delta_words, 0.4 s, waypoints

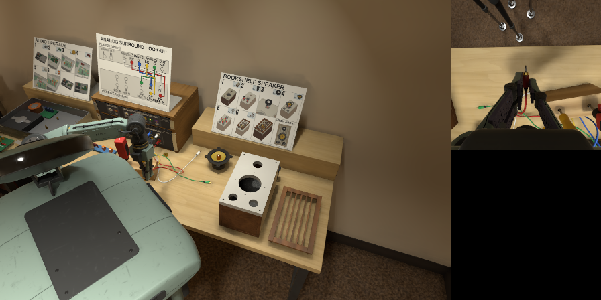R -332 966 880, 2 99 -14, -93 7 36, 11. Base. Camera 1921, 0 68 73, 100 -1 0

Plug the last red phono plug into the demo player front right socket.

R right 70 up 51 away 23 tipnear 1 ccw 39 tipright 10 close 11
